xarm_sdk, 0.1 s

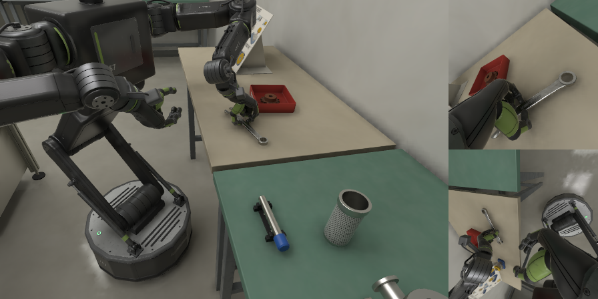R 349 -73 1013, -8 100 -4, 12 -3 -99, 36, tips 15 21 124, 24 72 125, 6 72 125, -10 40 66, -22 39 60. L 452 163 854, -1 -2 -100, -53 -85 2, 6, tips 18 -31 107, 18 -61 108, 7 -44 64, -10 -41 57, -22 -41 52. Base. Camera 740 -534 1325, -36 70 -61, 87 49 4
right.set_servo_cartesian([349.1, -72.6, 1013.3, -92.1, -6.9, 5.1])
right.set_gripper_position(319)
right.move_thumb(15.3, 21.3, 124.2)
right.move_index(23.8, 72.3, 125.1)
right.move_middle(6.3, 72.5, 125.4)
right.move_ring(-10.3, 40.2, 65.8)
right.move_little(-21.6, 39.4, 59.7)
left.set_servo_cartesian([451.9, 163.2, 853.8, 178.8, 0.1, -32.2])
left.set_gripper_position(54)
left.move_thumb(17.9, -31.2, 106.7)
left.move_index(18.2, -60.8, 107.7)
left.move_middle(6.7, -43.8, 64.4)
left.move_ring(-9.7, -40.9, 57.1)
left.move_little(-21.5, -40.9, 52.2)
base.move(0.0, 0.0, 0.0)

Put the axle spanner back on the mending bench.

right.set_servo_cartesian([348.9, -72.7, 1013.4, -92.2, -6.9, 5.1])
right.set_gripper_position(315)
right.move_thumb(15.4, 21.2, 124.2)
right.move_index(23.7, 72.3, 125.0)
right.move_ring(-10.4, 40.1, 65.8)
right.move_little(-21.1, 39.0, 59.4)
left.set_servo_cartesian([451.4, 163.0, 870.4, 178.8, 0.1, -32.2])
left.set_gripper_position(30)
left.move_thumb(17.9, -32.2, 104.5)
left.move_index(19.1, -56.2, 105.4)
left.move_middle(6.7, -44.8, 63.8)
left.move_ring(-10.2, -41.8, 56.6)
left.move_little(-21.2, -40.9, 52.2)
base.move(-0.2, -0.1, 0.0)
